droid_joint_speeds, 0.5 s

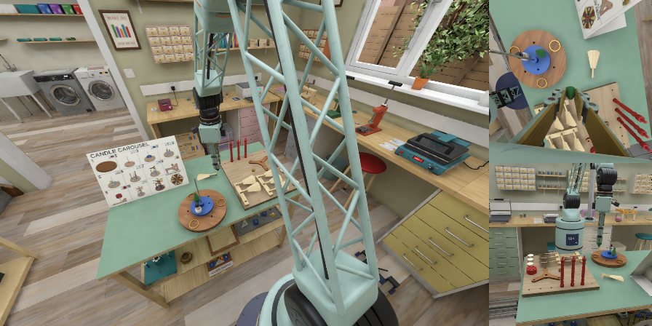R joints -3 29 115 -1 35 -61, 705 30 204, 2 -1 -100, 91 -41 2, 23. Torso joints 180. Base. Camera 56 174 758, 69 -32 -65, -42 -91 0

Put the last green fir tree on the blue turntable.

[-0.30, 0.00, 0.37, -0.02, -0.37, -0.05, 0.91, 0.000, 0.000, 0.000, 0.000]
